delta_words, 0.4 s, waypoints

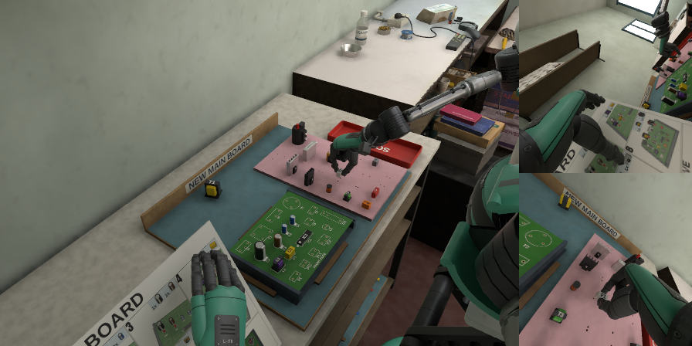R 202 705 870, -5 100 4, -77 -6 63, 0, tips 15 36 124, 16 57 125, 7 44 66, -10 40 59, -21 40 54. L -89 545 367, -39 59 71, -18 71 -68, 96, tips 15 12 123, 21 -106 124, 4 -106 125, -13 -107 122, -28 -104 102. Base. Camera 765, -2 63 78, 100 3 0

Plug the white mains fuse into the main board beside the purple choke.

R left 26 up 30 near 59 tipaway 0t502516494i503484494m500500497r500501498l500500498 L right 0 B500500500
